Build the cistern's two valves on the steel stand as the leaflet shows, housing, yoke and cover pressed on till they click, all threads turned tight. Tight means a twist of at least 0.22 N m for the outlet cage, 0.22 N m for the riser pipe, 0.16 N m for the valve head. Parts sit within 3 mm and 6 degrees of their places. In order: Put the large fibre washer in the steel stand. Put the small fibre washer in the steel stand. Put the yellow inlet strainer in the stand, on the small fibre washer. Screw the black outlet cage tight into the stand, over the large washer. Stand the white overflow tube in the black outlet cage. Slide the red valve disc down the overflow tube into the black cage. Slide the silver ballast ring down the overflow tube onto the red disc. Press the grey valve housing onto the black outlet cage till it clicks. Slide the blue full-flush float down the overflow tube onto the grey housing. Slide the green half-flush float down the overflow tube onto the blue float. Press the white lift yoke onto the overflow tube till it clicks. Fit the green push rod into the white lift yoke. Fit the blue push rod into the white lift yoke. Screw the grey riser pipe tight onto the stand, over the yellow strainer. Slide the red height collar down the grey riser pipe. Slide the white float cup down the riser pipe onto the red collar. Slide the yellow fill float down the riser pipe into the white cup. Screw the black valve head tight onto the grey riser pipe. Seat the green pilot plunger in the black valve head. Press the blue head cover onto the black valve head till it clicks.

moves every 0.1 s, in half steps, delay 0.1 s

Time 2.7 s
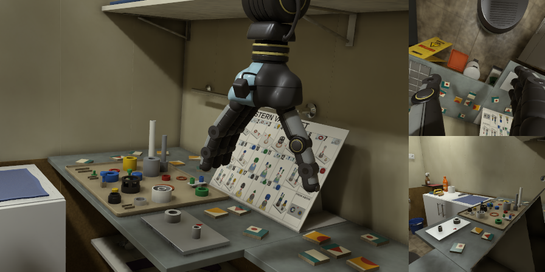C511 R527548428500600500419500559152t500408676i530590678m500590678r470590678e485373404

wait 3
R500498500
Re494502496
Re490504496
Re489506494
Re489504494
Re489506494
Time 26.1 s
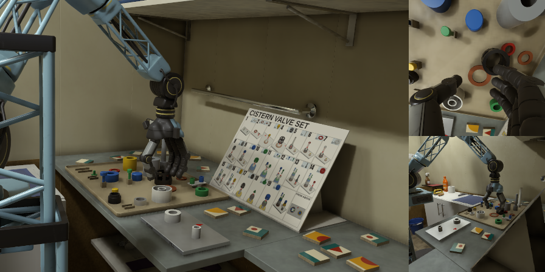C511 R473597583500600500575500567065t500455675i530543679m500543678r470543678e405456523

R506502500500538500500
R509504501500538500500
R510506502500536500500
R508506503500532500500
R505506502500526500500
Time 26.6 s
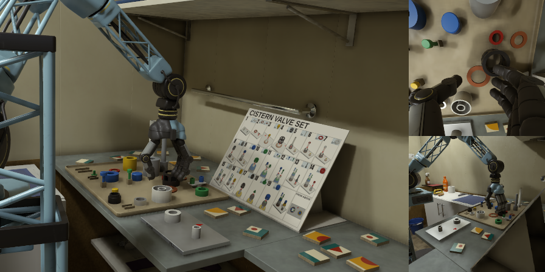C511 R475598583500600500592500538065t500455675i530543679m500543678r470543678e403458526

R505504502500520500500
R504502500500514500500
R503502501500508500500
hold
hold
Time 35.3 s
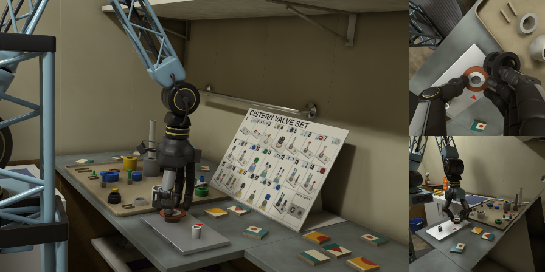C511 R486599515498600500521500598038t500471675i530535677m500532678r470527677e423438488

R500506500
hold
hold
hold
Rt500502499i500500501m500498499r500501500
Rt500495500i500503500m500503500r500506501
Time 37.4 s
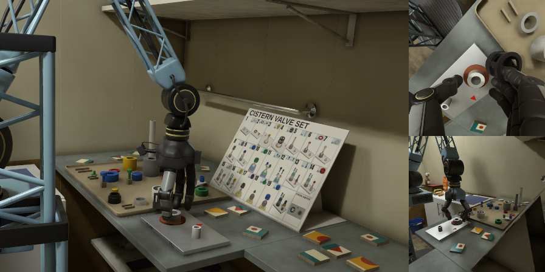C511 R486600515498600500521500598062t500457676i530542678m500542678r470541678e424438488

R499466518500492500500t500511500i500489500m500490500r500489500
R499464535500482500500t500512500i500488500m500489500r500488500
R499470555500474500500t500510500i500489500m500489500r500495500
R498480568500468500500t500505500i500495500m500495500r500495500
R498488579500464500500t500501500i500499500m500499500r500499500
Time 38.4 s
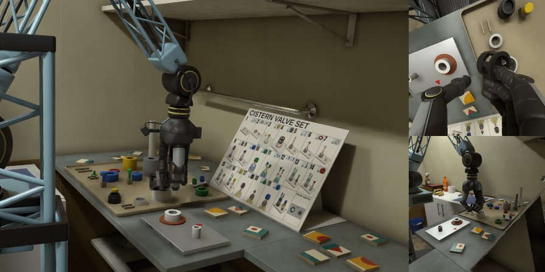C511 R485590541499600499477501597024t500476674i530524678m500524677r470522677e420439493

R499494581502462499500t500497502i500500501m500501501r500502501
R497496581502462499500m500501501
R499496581502460499500
R498496579503460501500
R498496579501462502500
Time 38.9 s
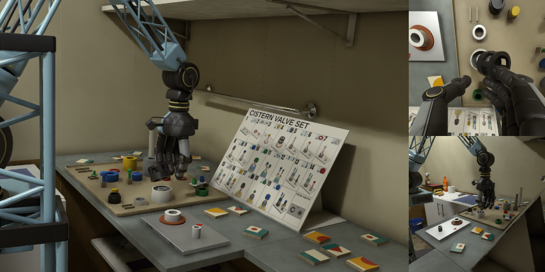C511 R484588562500600499446501584025t500475676i530524679m500524678r470523678e422444501

R499498581500462500500
R499498581502462499500
R496500580502462499500i500499499
R499502576502462499500
R498504579502460499500
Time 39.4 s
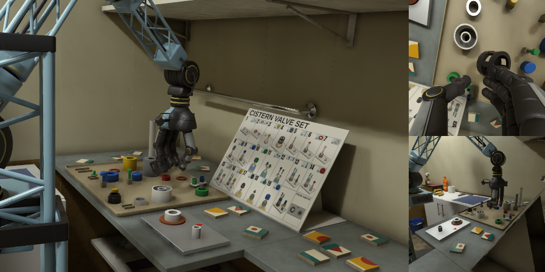C511 R483588582500600499421501561026t500475676i530524678m500524678r470523678e426451510

R501506575503460501500
R501508571503462501500
R502512568503462501500
R503518564502462499500
R508522555502462499500
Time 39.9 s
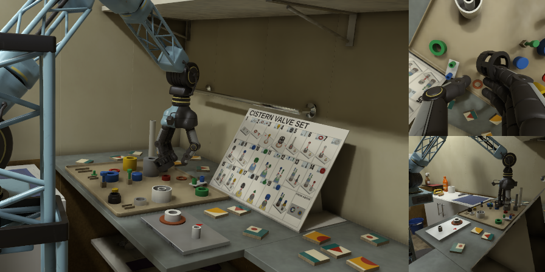C511 R483590601500600500405500530026t500475676i530524678m500524678r470523678e431459519

R507526547502462499500
R510526535502466499500
R511526526502470499500
R512522514502476499500m500499500
R508520508500482500500i500499500
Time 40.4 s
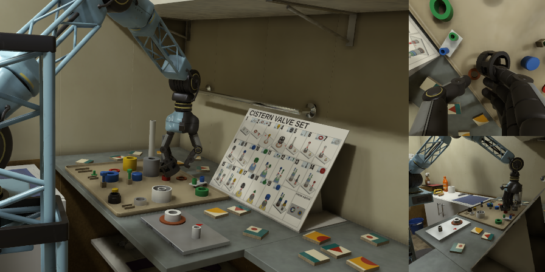C511 R485596612500600500400500499026t500475676i530524678m500524678r470523678e437468525

R504512505500490500500
R503508503500494500500i500500501
Rm500501500
hold
hold
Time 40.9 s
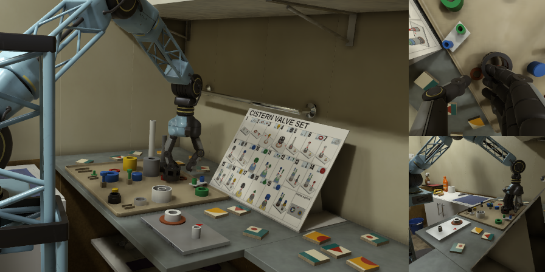C511 R487599614500600500401500489025t500475676i530523678m500523678r470523678e440471526

hold
Ri500500499
hold
hold
hold
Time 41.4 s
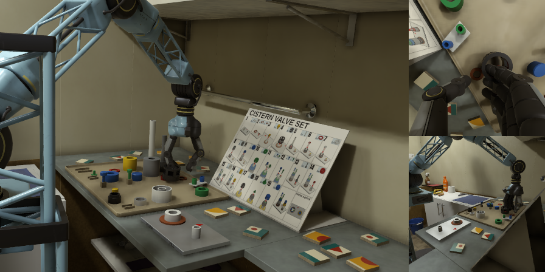C511 R487599614500600500401500489025t500475676i530524678m500523678r470523678e440471526

R500508500
R498516501
R498526501
R498532501
R500534500502500499500i500501501
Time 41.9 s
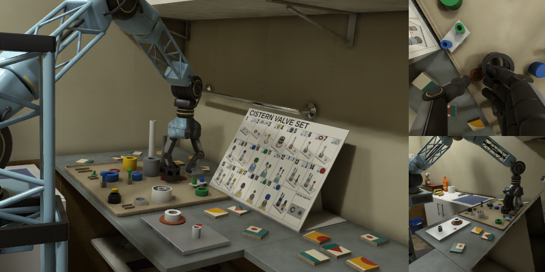C511 R487601614500600500401500489026t500475676i530522677m500524678r470523678e440472527

R500536500m500501501e496510510
R498536501i500502502
hold
Ri500502502
Rm500502502
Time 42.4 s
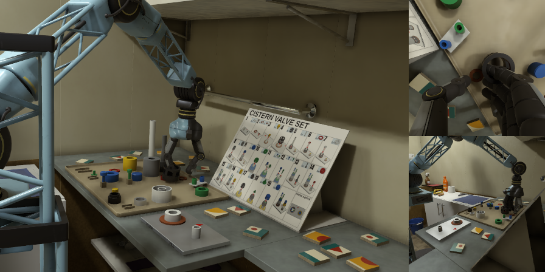C511 R487601614497600500401497489025t500475676i530522677m500522677r470523678e441473527

Ri500503502
R496532502
R496528502i500503502m500503502
R496518502
R496504502i500503502
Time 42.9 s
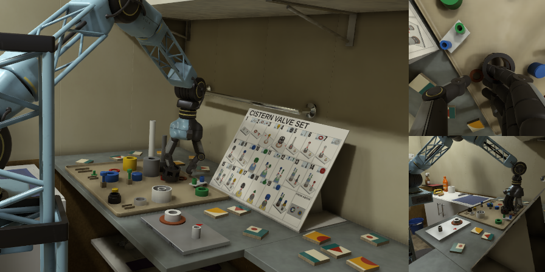C511 R487601614496600499401496489025t500475676i530523678m500523678r470523678e442474527

R496490502
R496476502m500503501
R497470499
R498472496m500501500
R497484488i500499499
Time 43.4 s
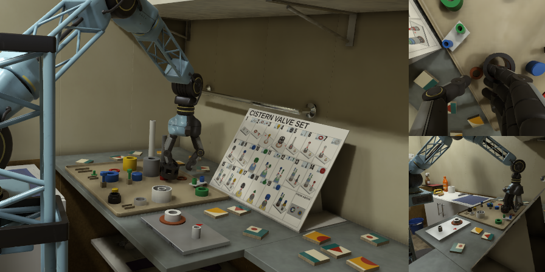C511 R486598614499600500401499489027t500475676i530526680m500525679r470523678e439470526

R494492476m500500499
R491496463m500499499
R486498452i500499499
R487500449i500499499
R487500449i500499499
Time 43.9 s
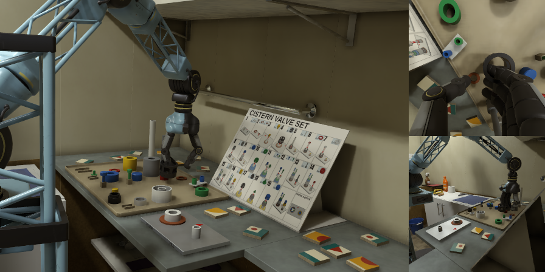C511 R485595607500600501401500489026t500475676i530525679m500524678r470523678e437464521

R489504453i500499499
R487510458i500499499
R489516463i500499499
R491522467m500499500
R492522471i500499500
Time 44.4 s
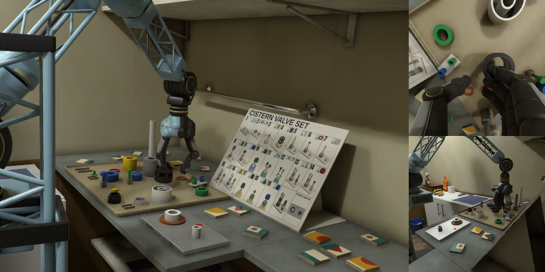C511 R482597595500600501401500489026t500475676i530524678m500524678r470523678e436458515

R494518474i500499500
R494512481
R496508486
hold
hold
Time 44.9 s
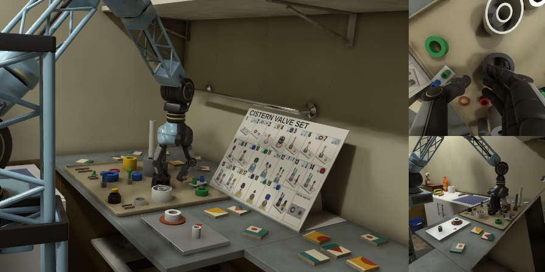C511 R481601590500600501401500489025t500475676i530523678m500523678r470523678e436457513

R500500500m500501500
hold
hold
Ri500500501
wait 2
Ri500499500m500501501
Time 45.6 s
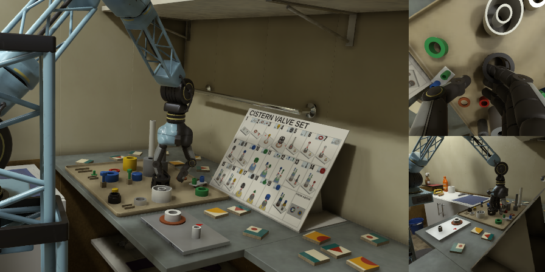C511 R481602589500600501401500489025t500475676i530524679m500523678r470523678e436457513

hold
Ri500499499
hold
Rt500497500i500501499m500503500r500503500
R504498500499500498500i500502499m500504500
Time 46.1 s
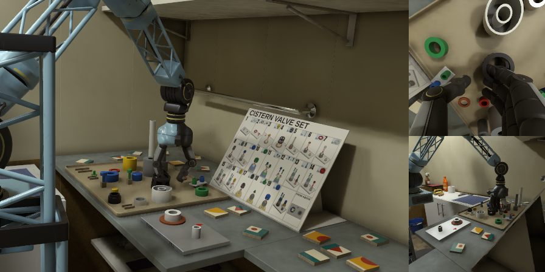C511 R481602589500600501401500489026t500475676i530524678m500524678r470523678e436457513

Rr500502500
R506498500501500497500t500496500i500504500m500506500r500503500
R506500500501500497500t500498500i500503500m500504500
R506498500t500495500i500506500m500507500r500505500
R504500500498500496500t500498500i500503500m500504500r500502500
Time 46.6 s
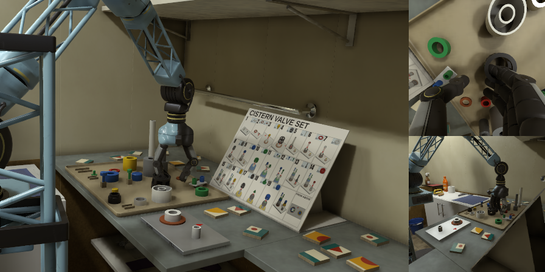C511 R482601589502600501401502489035t500471676i530528678m500529678r470527678e435457514

R506498500t500495500i500506500m500507500r500505500
R504498500500500496500t500498500i500502500m500504500r500502500
R505498502t500495500i500505499m500506500r500505500
R504498500501500497500t500497500i500502499m500503500r500502500
R504498500t500494500i500505499m500506500r500505500
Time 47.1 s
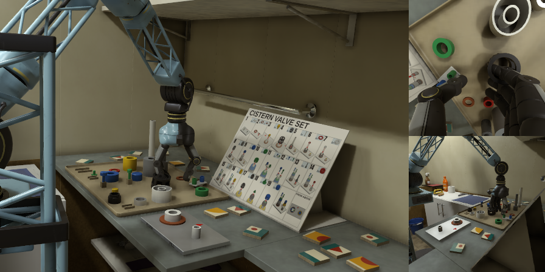C511 R483601590504600501401505490046t500466676i530535678m500535678r470532678e434457514

R504498500501500497500t500497500i500502500m500503500r500502500
R504498500t500495500i500505500m500506500r500505500
R504500500500500496500t500497500i500502500m500503500r500503500
R506498500t500494500i500505500m500506500r500506500
R506498500498500496500t500497500i500502500m500503500r500503500
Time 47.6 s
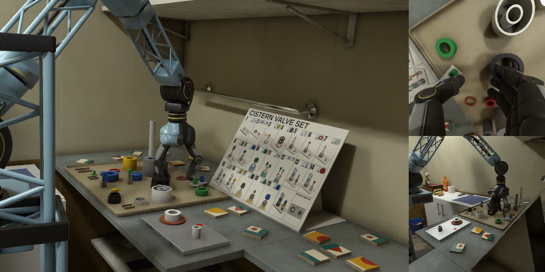C511 R485601590506600501401506490056t500461676i530540678m500540678r470537678e434457514

R506498500t500495500i500505500m500506500r500505500
R504498500500500496500i500502500m500503500r500502499
R504496500501500493500t500494500i500505500m500506500r500505500
R503494501502500490500t500497500i500502501m500503501r500503500
R503494501500498489500t500495499i500505500m500506500r500506500
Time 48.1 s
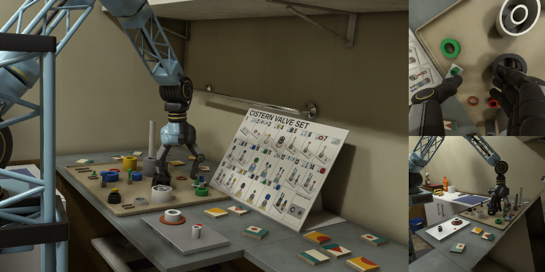C511 R486600590510599501401511490068t500455676i530546678m500546678r470543678e432456515

R504494500500500489500t500497500i500502500m500503500r500503500
R503494501501500491500t500494500i500505500m500506500r500506500
R504494500502500490500t500497500i500502500m500504500r500503500
R504494500502500488500t500494500i500505500m500507500r500505500
R502494499500500489500t500497500i500502500m500504500r500503500
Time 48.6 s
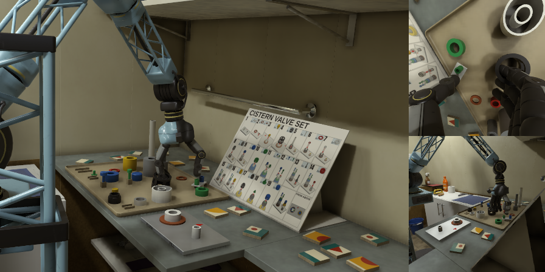C511 R488599590519598503402519490080t500449676i530552678m500552678r470549678e427455515

R502494499500500489500t500494500i500505500m500507500r500505500
R503492501500500489500t500497500i500502500m500504500r500503500
R503492501500500489500t500494500i500505500m500506500r500506500
R501492502501500491500t500497500i500502500m500504500r500503500
R504494498502500490500t500494500i500505499m500507499r500506500
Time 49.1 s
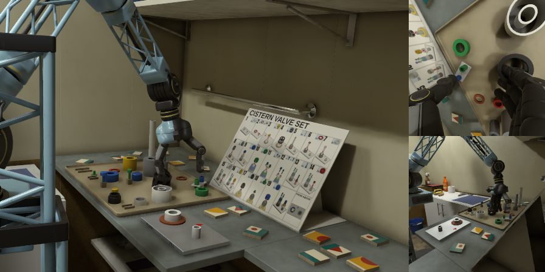C511 R488597590527596503404527490090t500444676i530558678m500558678r470554678e421454517

R504494498502500488500t500496500i500502499m500504500r500503500
R502494499500500489500t500494500i500505500m500507500r500506500
R500492500500500489500t500497500i500502500m500503500r500503500
R502492499500500489500t500494500i500505500m500506500r500505500
R500492500500500489500t500497500i500502500m500502500r500502500
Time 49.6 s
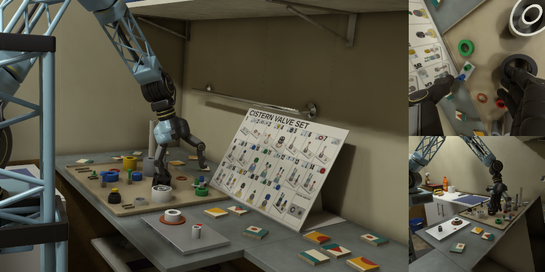C511 R489596590536593504407536490105t500437676i530565678m500565678r470561678e415453518

R500492500500500489500t500494500i500505500m500505500r500505500
R503492501502500490500t500497500i500501500m500502500r500502500
R502492499502500490500t500494500i500504500m500505500r500505500
R502492499500500489500t500497500i500502500m500502500r500503500
R500494500500500489500t500494500i500505500m500506500r500506500
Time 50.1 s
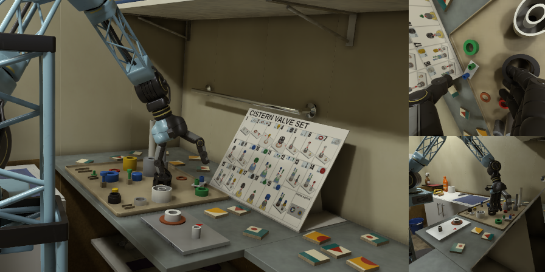C511 R490593590544590506411544491114t500432676i530569678m500569678r470566678e408453519

R500492500500500489500t500497500i500502500m500503500r500503500
R500490500500500489500t500495499i500505499m500506499r500505499e460506512
R498490501500500489500t500497499i500502499m500503499r500502499e458506513
R498492501502500488500t500494500i500506500m500506499r500505500
R500492500502500488500t500497500i500502500m500502500r500502500
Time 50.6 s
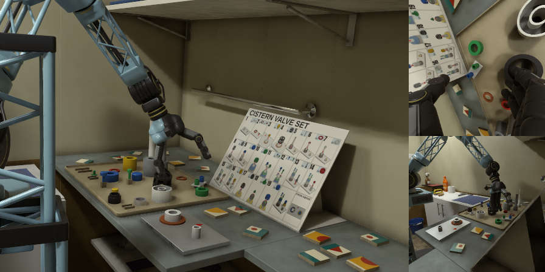C511 R490591590552585506415552490126t500426676i530575677m500575678r470572678e399454522

R500492500500500489500t500495500i500505500m500505500r500505500
R500490500501500491500t500499500i500500501m500501500r500501500
R500490500501500491500t500496500i500504500m500504500r500504500
R499490498500500489500t500498500i500501500m500501500r500502500
R497492499500500489500t500495500i500504500m500504500r500505500
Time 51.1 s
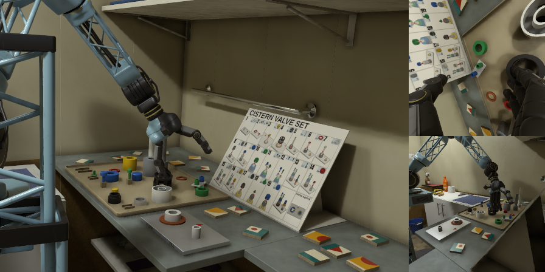C511 R491589590559581507420559491136t500421676i530580678m500580677r470577678e391456524

R498492501501500491500t500493500i500507500m500507500r500507500
Rt500492501i500508501m500507501r500509500
Rt500491500i500508500m500510500r500507500
Ri500508499m500508500r500506500
Ri500503500m500502500r500503500
